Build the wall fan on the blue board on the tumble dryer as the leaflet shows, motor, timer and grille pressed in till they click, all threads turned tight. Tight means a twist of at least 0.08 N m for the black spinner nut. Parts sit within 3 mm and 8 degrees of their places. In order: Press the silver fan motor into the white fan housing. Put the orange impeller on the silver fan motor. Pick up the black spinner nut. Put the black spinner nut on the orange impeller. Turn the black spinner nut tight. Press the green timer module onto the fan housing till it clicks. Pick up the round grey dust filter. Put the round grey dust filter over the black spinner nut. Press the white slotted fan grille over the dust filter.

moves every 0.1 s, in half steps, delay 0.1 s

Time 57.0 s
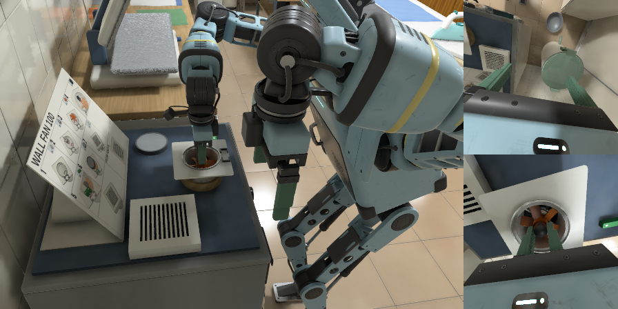C539 R485674461500600499487500599025e488605536 L518599352500600500517500402110e591565346

R498508500500510500500
R498508500500510500500
R498500500500498500500
hold
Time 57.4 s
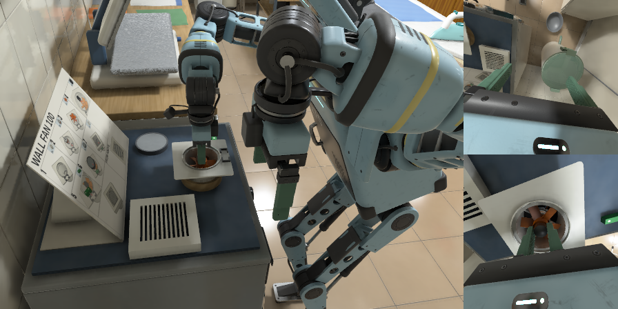C539 R485674461500600500489500599025e488605536 L517599352500600500517500402110e591565346

hold
hold
hold
R500500500500498500515
hold
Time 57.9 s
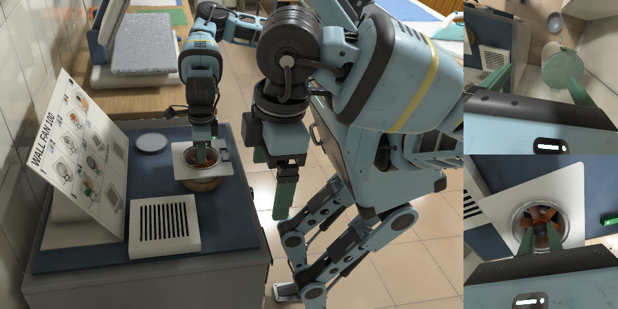C539 R485674461500600500488500599039e488605536 L517599352500600500517500402110e591565346

hold
hold
R500496500
R500476500
R501458508500494500500
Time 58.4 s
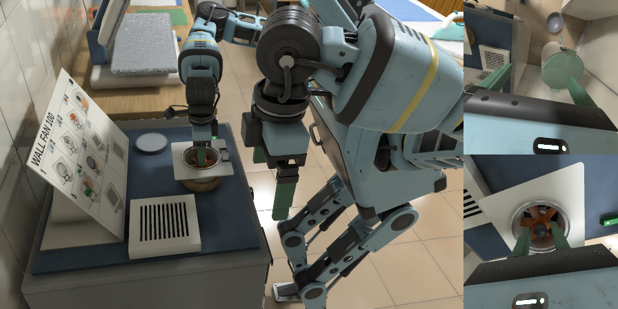C539 R485673461500600500488500599040e488604537 L517599352500600500517500402110e591565346

R505460531500470500497
R509474558500444500500
R510486577500426500500
R511496585500418500500
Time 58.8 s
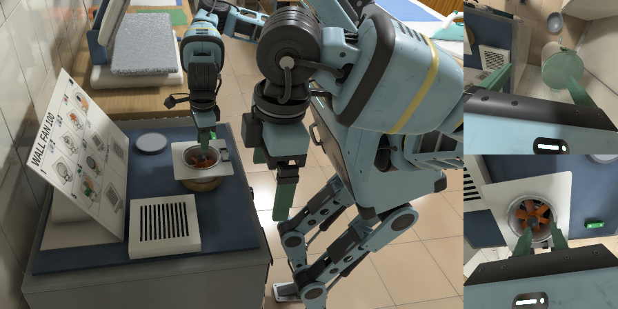C539 R486666470499600499459500591037e490602549 L517599352500600500517500402110e591565346

R513502585500416498500e521506584
R513502585500414498500
R512500587500414500500
R512502587500414500500
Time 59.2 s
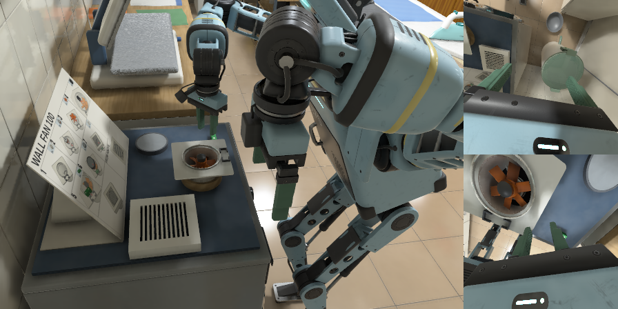C539 R489666491500600499409500541037e495604568 L517599352500600500517500402110e591566346

R512508579502414500500
R511518569502420500500e535516560
R508538552500446500500e529520547
R506554537500472498500
